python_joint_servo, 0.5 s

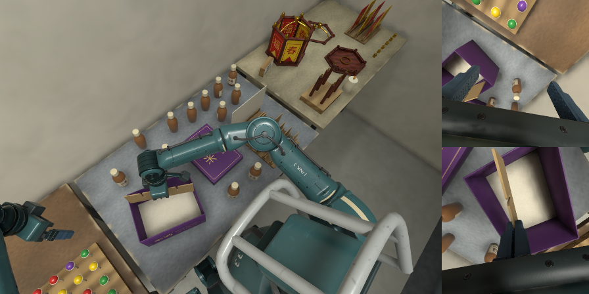R joints 113 -13 -111 69 121 -76 4, 429 134 221, 0 0 -100, -94 35 0, 2. L joints 91 67 -64 83 92 -111 -41, 465 435 319, 6 -11 -99, 85 53 -1, 110. Torso joints 368. Base. Camera 130 135 1008, 38 -29 -88, -54 -84 4
right.servo_j([1.974, -0.225, -1.942, 1.196, 2.119, -1.323, 0.065])
right.gripper.move(0.002)
left.servo_j([1.580, 1.173, -1.116, 1.444, 1.610, -1.940, -0.716])
left.gripper.move(0.110)
torso.move(0.368)
base.move(0.000, 0.000, 0.000)

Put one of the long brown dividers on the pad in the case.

right.servo_j([1.843, -0.253, -2.031, 1.193, 2.038, -1.208, -0.092])
right.gripper.move(0.000)
left.servo_j([1.578, 1.174, -1.116, 1.446, 1.610, -1.937, -0.716])
torso.move(0.369)
